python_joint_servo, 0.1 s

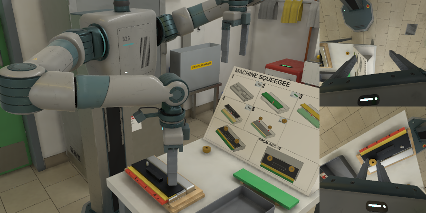R joints 90 54 -96 112 -92 84 -165, 557 -298 66, 0 0 -100, -68 73 0, 29. L joints 118 46 -90 124 -63 95 -101, 452 204 296, 0 0 -100, 0 100 0, 128. Torso joints 725. Base. Camera 1005 -836 579, -62 68 -39, 75 67 -2
right.servo_j([1.579, 0.939, -1.677, 1.957, -1.608, 1.473, -2.875])
right.gripper.move(0.029)
left.servo_j([2.056, 0.807, -1.578, 2.160, -1.102, 1.666, -1.765])
left.gripper.move(0.128)
torso.move(0.725)
base.move(0.000, 0.000, 0.000)

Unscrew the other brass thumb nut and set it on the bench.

right.servo_j([1.576, 0.940, -1.675, 1.958, -1.609, 1.474, -2.703])
right.gripper.move(0.044)
